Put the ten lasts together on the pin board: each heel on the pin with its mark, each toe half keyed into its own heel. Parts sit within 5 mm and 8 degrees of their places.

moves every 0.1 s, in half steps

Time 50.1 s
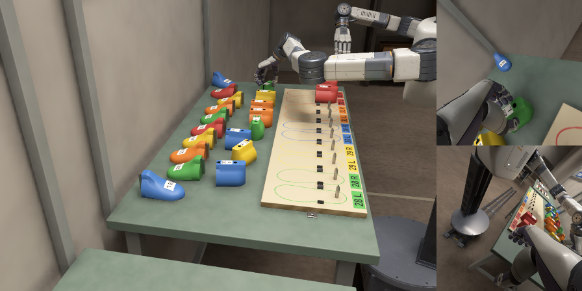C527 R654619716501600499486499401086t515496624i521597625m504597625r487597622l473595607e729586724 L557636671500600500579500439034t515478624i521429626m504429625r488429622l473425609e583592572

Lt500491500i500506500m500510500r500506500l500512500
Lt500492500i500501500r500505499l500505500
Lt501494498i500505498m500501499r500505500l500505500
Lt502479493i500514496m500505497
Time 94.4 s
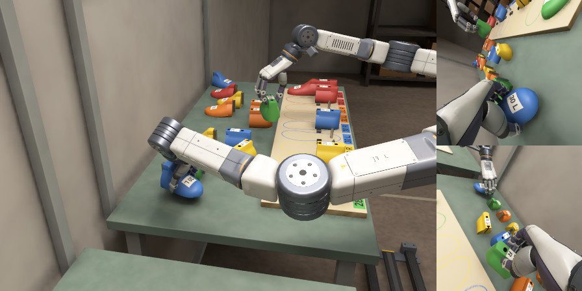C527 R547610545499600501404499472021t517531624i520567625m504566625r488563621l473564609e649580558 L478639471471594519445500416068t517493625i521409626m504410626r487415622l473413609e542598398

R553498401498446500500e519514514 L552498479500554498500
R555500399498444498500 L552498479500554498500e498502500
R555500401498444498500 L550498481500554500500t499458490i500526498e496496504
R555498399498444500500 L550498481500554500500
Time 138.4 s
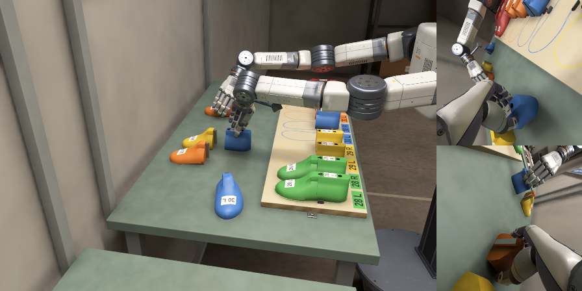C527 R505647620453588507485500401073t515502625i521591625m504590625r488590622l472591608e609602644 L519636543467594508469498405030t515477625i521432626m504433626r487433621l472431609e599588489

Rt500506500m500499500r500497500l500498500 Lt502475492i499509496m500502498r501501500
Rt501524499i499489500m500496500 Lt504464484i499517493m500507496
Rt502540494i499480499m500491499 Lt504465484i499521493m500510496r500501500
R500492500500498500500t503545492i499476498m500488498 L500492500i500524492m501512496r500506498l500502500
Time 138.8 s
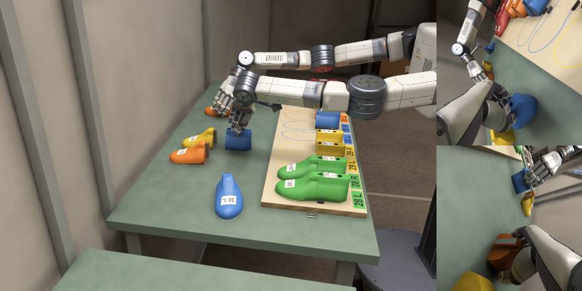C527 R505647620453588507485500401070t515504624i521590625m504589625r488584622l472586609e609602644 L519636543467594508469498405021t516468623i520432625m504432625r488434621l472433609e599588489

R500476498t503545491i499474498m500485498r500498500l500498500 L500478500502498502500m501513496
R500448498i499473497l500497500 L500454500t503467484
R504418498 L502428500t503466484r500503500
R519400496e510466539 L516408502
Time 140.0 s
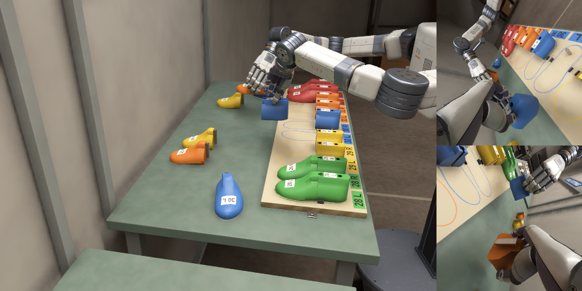C527 R541621611453588508483500401068t515506625i521590625m503589625r488582622l472583609e630599676 L551610547466594507472497404021t516469624i522433625m504433625r488437621l472435609e609576459

R612498470498502498500 L610498510e532494449
R612500470 L610500510500500500500e529492457
R612500470500504500500 L608500510500498500500e526488465
R610502470 L608504510e523490470
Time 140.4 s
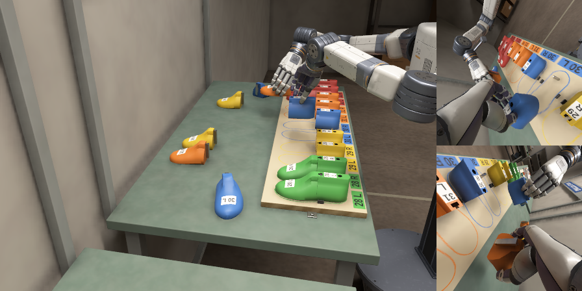C527 R565621606454588509481500402068t515506625i521590625m503589625r488582622l472583609e641598685 L573610549466594507473497404021t516469624i522433625m504433625r488437621l472435609e615574450

R608506469 L608508510e521492474
R591516474500502498500 L598522508500500498500e516498480
R562528483 L580538507e512508483
R531532491 L554548504e507516489
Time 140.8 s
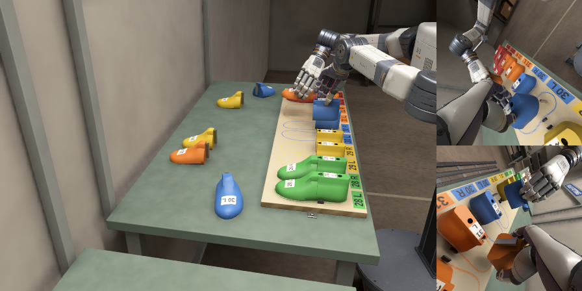C527 R583624601454588510479500402068t515506625i521590625m503589625r488582622l472583609e649598689 L593614551466594507473497404021t516469624i522433625m504433625r488437621l472435609e619574446

R510522497 L524544501e502516496
R500508500 L504528500t502466484m500513494
R500502500 L500514500
hold
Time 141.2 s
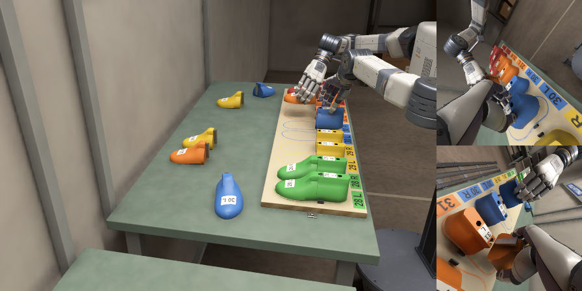C527 R584627601454588510479500402068t515506625i521590625m503589625r488582622l472583609e650598689 L596621551466594507473498404021t516469624i522433625m504433625r488437621l472435609e619576445

L502498500
R500498500
hold
hold
R506500501500508502500 L500504498506498503500
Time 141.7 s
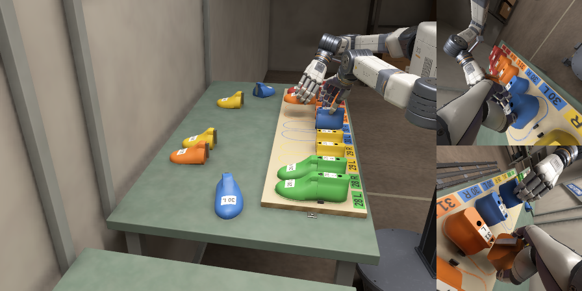C527 R584627601454588510479500402068t515506625i521590625m503589625r488582622l472583609e650598689 L596621551466594507473498404021t516469624i522433625m504433625r488437621l472435609e619576445

R510504501502514504500t502544490m501484497 L498512498510498505500
R510508501 L498522496508498503500
R506508501502504502500 L500530498
R502508500 L500536500
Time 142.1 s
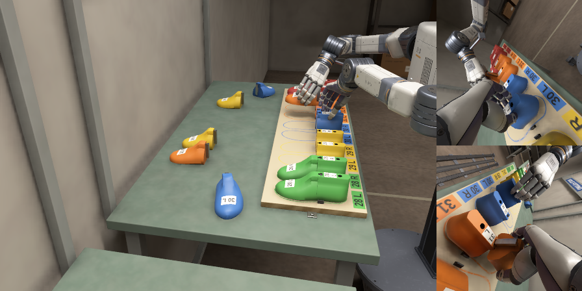C527 R586629601453587514473501404068t515506625i521590625m504589625r488582622l472583609e651599690 L596626551465593511475502403021t516469624i522433625m504434625r488437621l472435609e621580443

R500510500 L500536500
R500510500 L500526500
R500508500 L502516500
R500504500 L502506500
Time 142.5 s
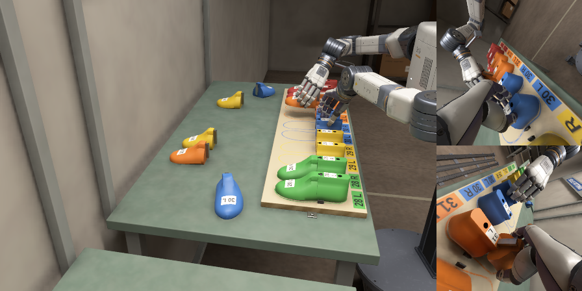C527 R586631601453587514473501404068t515506625i522590625m504589625r488582622l472583609e651600690 L596632551465593511475502403021t516469624i522433625m504434625r488437621l472435609e621583443

hold
Lt501466484r500505498
hold
hold
R502516500
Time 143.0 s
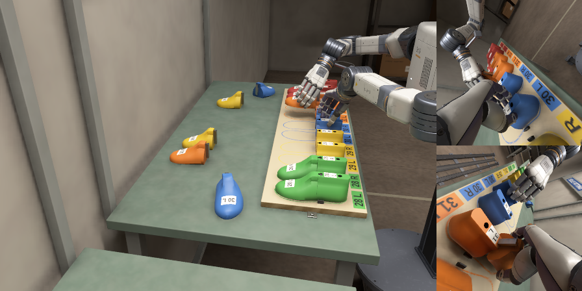C527 R586631601453587514473501404068t515506625i522590625m504589625r488582622l472583609e651600690 L596632551465593511475502403021t516469624i522434625m504434625r488437621l472435609e621583443

R502534500500498498500
R500546498500494498500
R499544494500492500500
R501534494
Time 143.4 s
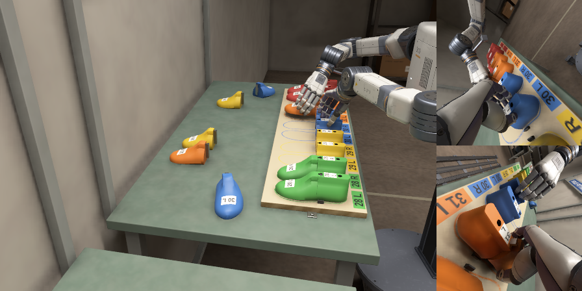C527 R586640601454588512476501403068t515506625i522590625m504589625r488582622l472583609e652603689 L596632551465593511475502403021t516469624i522434625m504434625r488437621l472435609e621583443

R500520498500498500500
R502508500
hold
hold
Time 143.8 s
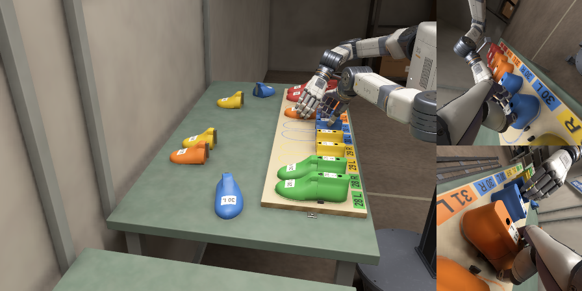C527 R586643601453588512477501403068t515506625i522590625m504589625r488582622l472583609e653604689 L596632551465593511475502403021t516469624i522434625m504434625r488437621l472435609e621583443

Rt501533495i499479499m501488499 Lt500474490i498517494m501510496r501503499
R500494500t500512500i499493500m500496500 L500498500t500491498i499506499m500503499r500501500
R500474500t500499500i500501500m500501500r500501500l500501500 L500494500t500501500i500499500m500499500r500499500l500499500
R498450500t500497500i500503500m500503500r500504500l500504500 L500492500t500503500i501497500m499497500r500497500l500496500
R491422505t500496500i500505500m500505500r500506500l501503500 L500488500t500504500i501495500m500495500r500494500l500494500
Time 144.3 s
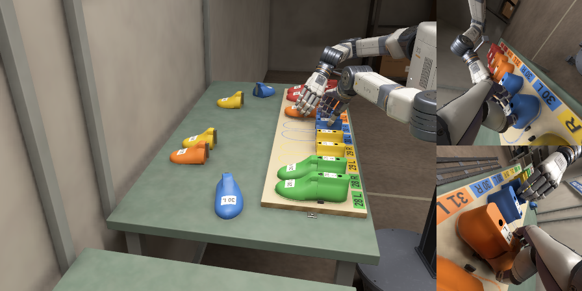C527 R586639601453588512477501403071t515504625i522591625m504590625r488583622l472584609e652602689 L596631551465593511475502403024t516472624i522432626m504432625r488437621l472434609e621583443

R478410514t500490499i500507500m500506500r500512500l500512497 L500488500t500518500i500483500m500483500r500482500l499483500
R450418533500500496500t500494500i500502500m500503500l500510497 L500488500t499529500i499473500m500474500r500475501l498475498
R425440546499500494500t500497500l500507498 L500488500t499525500i499479500m500480500r500479501l499478497
R407464558497502494500t500501500 L500484500m500489500r500484500l502487497
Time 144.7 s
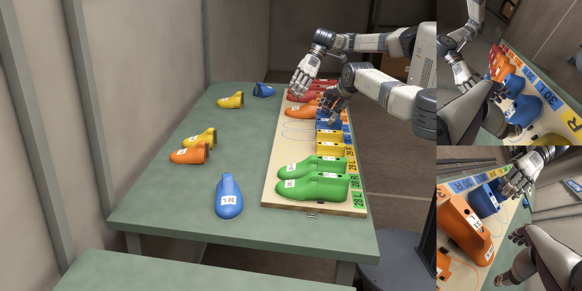C527 R576621606455589512477501403084t515497624i522596625m504595625r488595622l472597606e648597689 L596628551465593511475502403076t515498625i522406626m504408626r488412622l470408608e621582443

R403482562497502494500 L500482500
R401492562499500494500 L500480500
R401498564499500494500e475502487 L500480500e500484500
R401502562498500496500e457502473 L500482500
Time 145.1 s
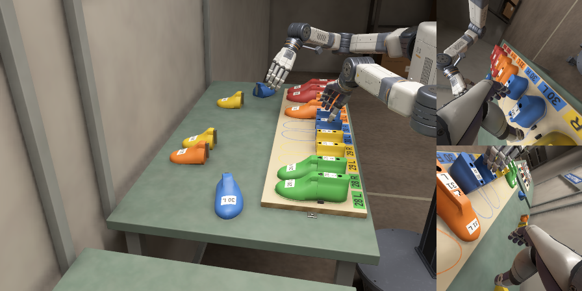C527 R556619618460591510477500403083t515498624i522595625m504595625r488595622l472597606e641596685 L596624551465593511475502403083t515502624i522404626m504405626r488404622l473403606e621579443

R399500564499502494500 L500484500i499500500
R401500562499502494500 L500484500
R399502564499502494500 L500486500
R399506564 L500488500
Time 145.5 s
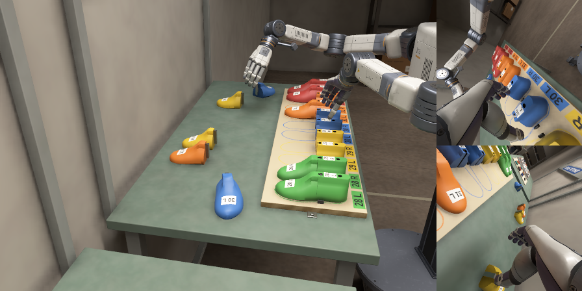C527 R536619631464593508477500403083t515498624i522595625m504595625r488595622l472597606e629596676 L596621551465593511475502403083t515502624i521404626m504405626r488404622l473404606e621578443

R401514562500502496500 L500490500
R414530555500502496500 L498492500
R431544545 L500494500
R457550530500500498500 L500494500
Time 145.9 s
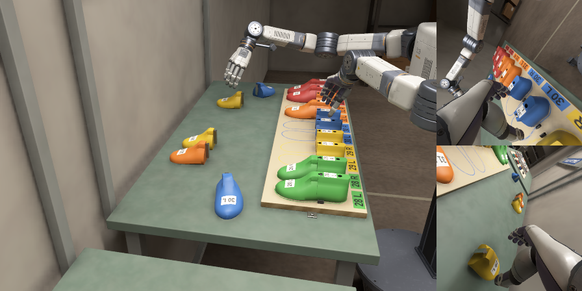C527 R518625641467594507476499403083t515498624i522595625m504595625r488595622l472597606e616592661 L596619551465593511475502403083t515502624i521404626m504405626r488404622l473404606e621577443

R480544514
R496528504
hold
hold
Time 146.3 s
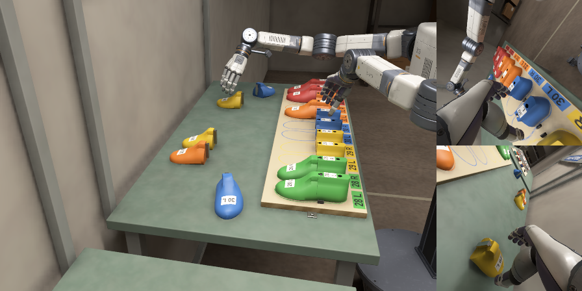C527 R515631643467594507476499403083t515498624i522595625m504595625r488595622l472597606e613593657 L596619551465593511475502403083t515502624i521404626m504405626r488404622l473404606e621577443

hold
hold
R500528502
R502556502502502502500
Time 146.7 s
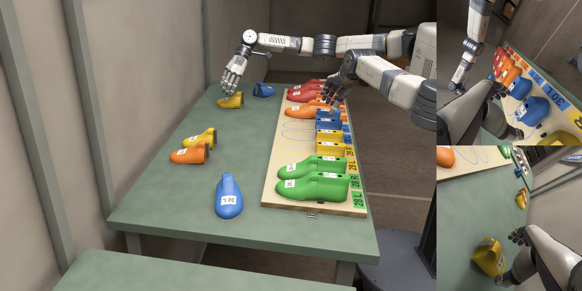C527 R515634643467594508476500403083t515498624i522595625m504595625r488595622l472597606e613594657 L596619551465593511475502403083t515502624i521404626m504405626r488404622l473404606e621577443

R502572502
R500566502
R500548500
R500528498
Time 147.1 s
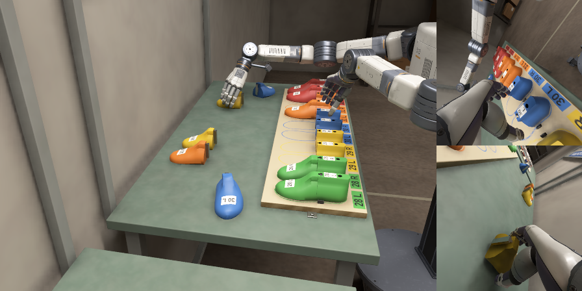C527 R515646643466594509475500403083t515498624i522595625m504595625r488595622l472597606e615600656 L596619551465593511475502403083t515502624i521404626m504405626r488404622l473404606e621577443

R500510500
R500504500
hold
hold
Rt500512500i499488500m500488500r500489500l500490503
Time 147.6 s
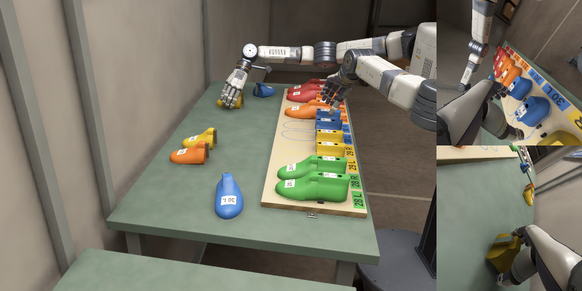C527 R515647643466594509475500403082t515498624i521595625m504595625r488595622l473596607e614601656 L596619551465593511475502403083t515502624i521404626m504405626r488404622l473404606e621577443

hold
Rt500512500i500489500m500488500r500489500l500491502
Rt501507500i500497500m500499499r500497500l500497500
Rt501525499i500490500m500496499
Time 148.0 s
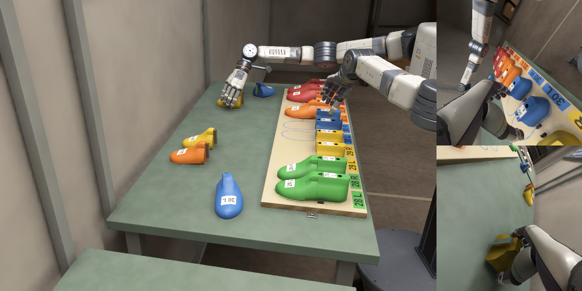C527 R515647643466594509475500403069t515504624i521588625m504587625r488583622l473585609e614601656 L596619551465593511475502403083t515502624i521404626m504405626r488404622l473404606e621577443

Rt503541494i499481499m500491499
R500492500500498500500t503545491i499477498m500488498
R500480498500498498500i499474497m501485498r500498500l500499500
R500454498498498498500i499473497e495470506
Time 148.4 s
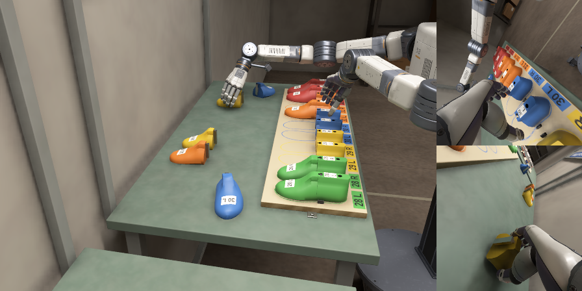C527 R515645643467594508476501403066t515508625i521589625m504588625r488583622l473585609e614600656 L596619551465593511475502403083t515502624i521404626m504405626r488404622l473404606e621577443

R500426500l500499500
R502406502
R502402498
R500416498
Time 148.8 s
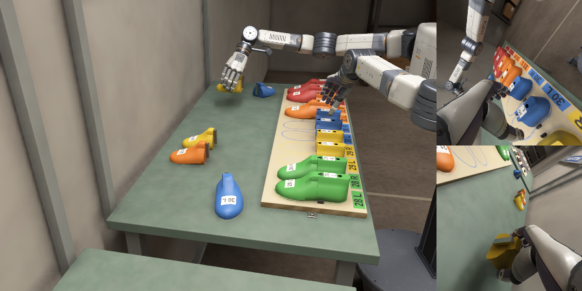C527 R516627643467594508477500403066t515508625i521589625m504588625r488582622l473584609e613592657 L596619551465593511475502403083t515502624i521404626m504405626r488404622l473404606e621577443

R500442500
R500468500
hold
R500496500
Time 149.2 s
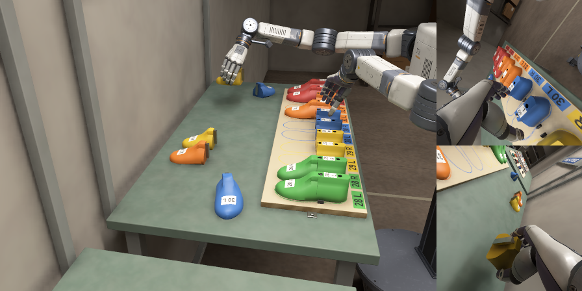C527 R516621643467594508477500403066t515508625i521589625m504588625r488582622l473584609e613588657 L596619551465593511475502403083t515502624i521404626m504405626r488404622l473404606e621577443

hold
hold
B500501501
B501507508
B504520521
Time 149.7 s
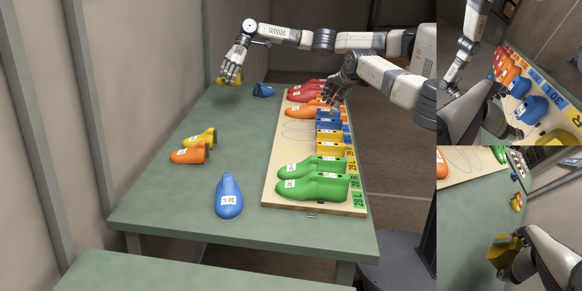C527 R514621640467594507478499402066t515508625i521589625m504588625r488582622l473584609e612588655 L596619549464593510476501403083t515502624i521404626m504405626r488404622l473404606e622577442

B507534535
B510547547
B513555556
B516559560
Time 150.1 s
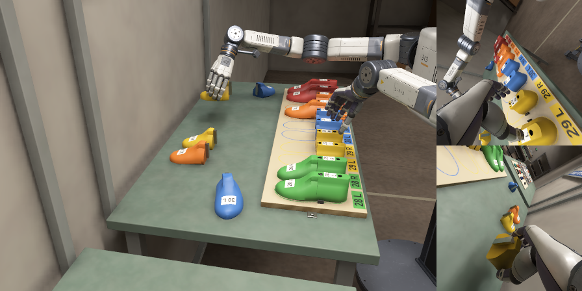C527 R499621590467594502493500400066t515508625i521589625m504588625r488582622l473584609e596588625 L593619512463593505490502400083t515502624i521404626m504405626r488404622l473404606e633577414

B519558561
B520553557
B519544549
R502498502500500502500 B516533537
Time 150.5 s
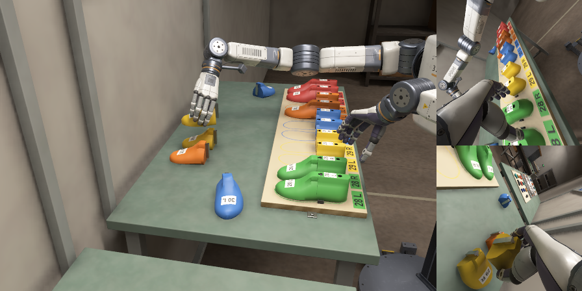C527 R488621535467594498509501400066t515508625i521589625m504588625r488582622l473584609e578588583 L594619473463593500506502400083t515502624i521404626m504405626r488404622l473404606e650577382

B511521524
hold
hold
R503498508 B500500500
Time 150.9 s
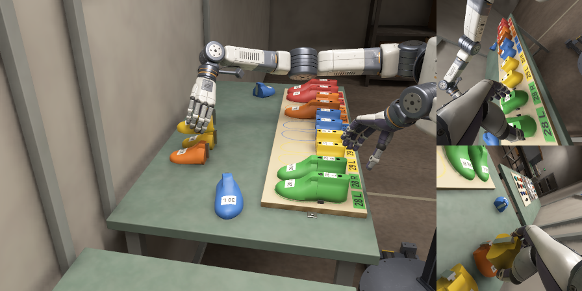C527 R487621527466594496511500401066t515508625i521589625m504588625r488582622l473584609e574588573 L594619467463593498509502400083t515502624i521404626m504405626r488404622l473404606e654577374

R514498498500502500500
R528496485500504500500
R552496483500506500500
R575498490500508500500
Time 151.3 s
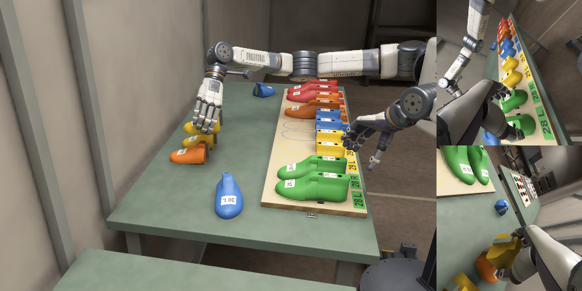C527 R494621523466594498508501400066t515508625i521589625m504588625r488582622l473584609e576592580 L594619466463593498509502400083t515502624i521404626m504405626r488404622l473404606e654577374

R596498488498512500500
R603498481498512500500
R607498475498512500500e540510575
R605498475500512500500
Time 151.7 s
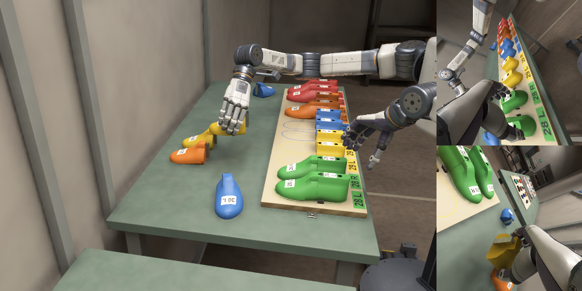C527 R515621521465594501499500400066t515508625i521589625m504588625r488582622l473584609e584597597 L594619466463593498509502400083t515502624i521404626m504405626r488404622l473404606e654577374

R605498479500512500500
R605498479498512498500
R605498479498512498500
R605500477498514498500
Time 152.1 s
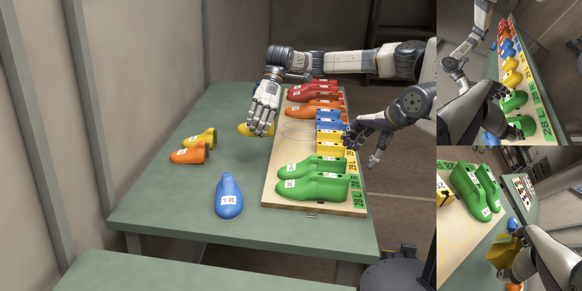C527 R536621517466594503490500401066t515508625i521589625m504588625r488582622l473584609e590597607 L594619466463593498509502400083t515502624i521404626m504405626r488404622l473404606e654577374

R605500477500514500500
R603502479500512500500
R601504481500512500500
R594512482498510498500e507500507
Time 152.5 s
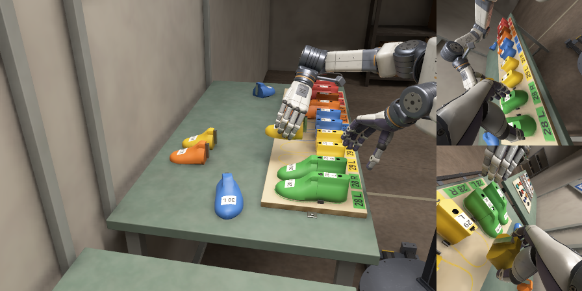C527 R558622513466594506481499402066t515508625i521589625m504588625r488582622l473584609e594597611 L594619466463593498509502400083t515502624i521404626m504405626r488404622l473404606e654577374

R568524487e506502503
R539532492
R514526498
R504514498
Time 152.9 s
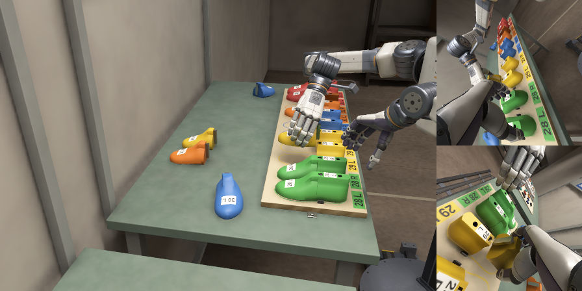C527 R565627512467594506479499402066t515508625i521589625m504588625r488582622l473584609e595598613 L594619466463593498509502400083t515502624i521404626m504405626r488404622l473404606e654577374

R500504500
hold
hold
hold
R507500493504502502500
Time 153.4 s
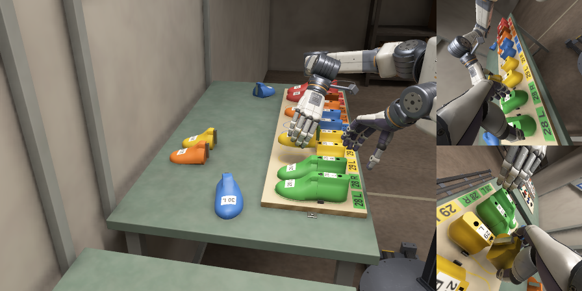C527 R565628512467594506479499402066t515508625i521589625m504588625r488582622l473584609e595599613 L594619466463593498509502400083t515502624i521404626m504405626r488404622l473404606e654577374

R511500487506504503500
R509500489
R502502496502502500500
R502504500
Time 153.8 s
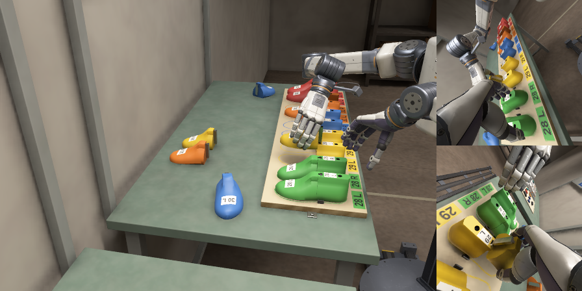C527 R566628510466593510477502403066t515508625i521589625m504588625r488582622l473584609e593599610 L594619466463593498509502400083t515502624i521404626m504405626r488404622l473404606e654577374

R502508502
R500508500
R500510500
R500510500t502542490
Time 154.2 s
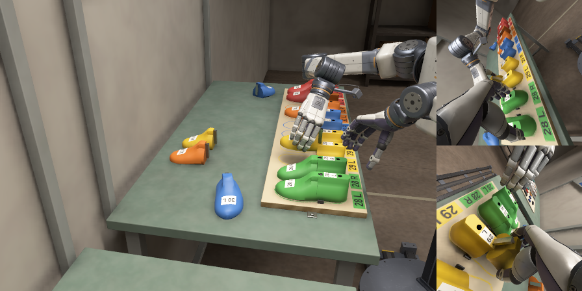C527 R566630511466593510477502403066t515508625i521589625m504588625r488582622l473584609e593600610 L594619466463593498509502400083t515502624i521404626m504405626r488404622l473404606e654577374

R500510500
hold
hold
R502498500
hold
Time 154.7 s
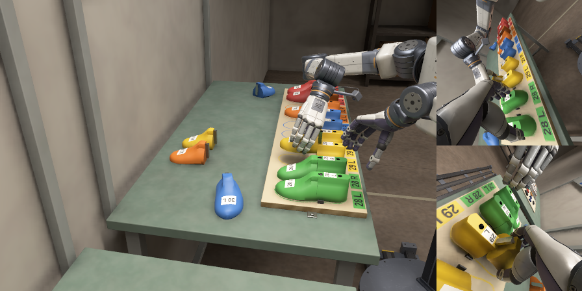C527 R566632511466593510477502403066t515508625i521589625m504589625r488582622l473584609e594601610 L594619466463593498509502400083t515502624i521404626m504405626r488404622l473404606e654577374

hold
R500516502
R500534502500500502500
R502546502
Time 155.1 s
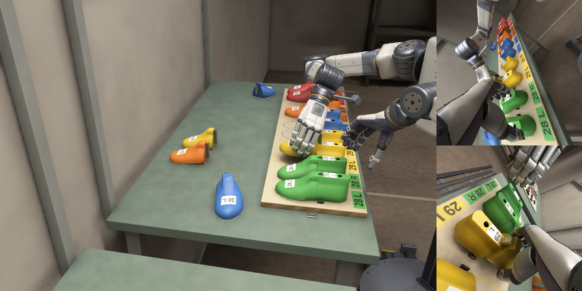C527 R566636511465593510477502403066t515508625i521589625m504589625r488582622l473584609e595602611 L594619466463593498509502400083t515502624i521404626m504405626r488404622l473404606e654577374

R502546500500502500500
R502534500
R500518500
R500508500
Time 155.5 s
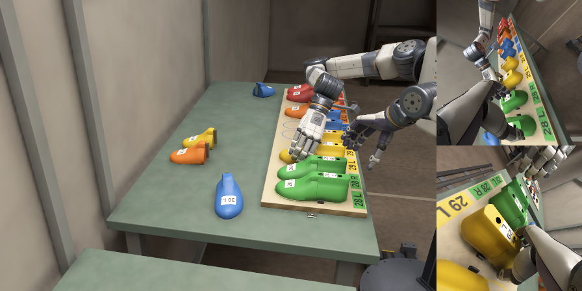C527 R566642511465593510476502403066t515508625i521589625m504589625r488582622l473584609e596605611 L594619466463593498509502400083t515502624i521404626m504405626r488404622l473404606e654577374

hold
hold
Rt501522498i500486500m500492499 L500498500
R500494500t501500500i500500501m500499500 L498498500
R500478500t500498500i500502500m500502500r500502500l500502500 L488498501500494500500
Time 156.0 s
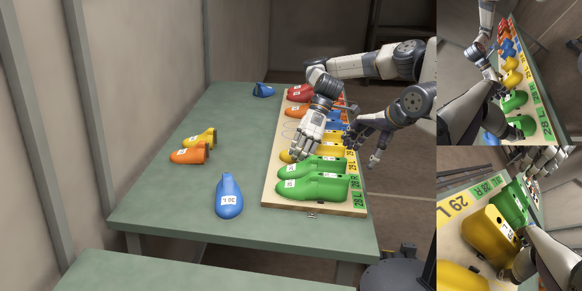C527 R567642511465593510476502403068t515506625i522590626m504589625r488582622l473584609e596605611 L594619466463593498509502400083t515502624i521404626m504405626r488404622l473404606e654577374

R498454500t500496500i500504500m500504500r500505500l500504500 L476500499500486500500
R492430501t499492499i500505499m500505500r500509500l500508499 L456500501500476500500
R481416504t500496500i500501500m500501500 L436502501500466500500
R453420509t500499500i499497500m500498500 L417504501500456500500
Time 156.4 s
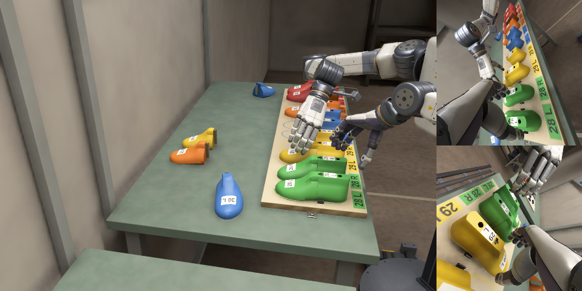C527 R565629511465593510476502403079t515500624i522594625m504593626r488590622l472592608e594600610 L586619466464593492525502403083t515502624i521404626m504405626r488404622l473404606e649576376

R424436512t500502500 L407504502500450498500
R404460516498498500500t500502500e489478493 L403502504500448498500e441486546
R397478519i500499500 L401502501500448500500e440488550
R393490521t500501500 L401502501500448502500e442488554
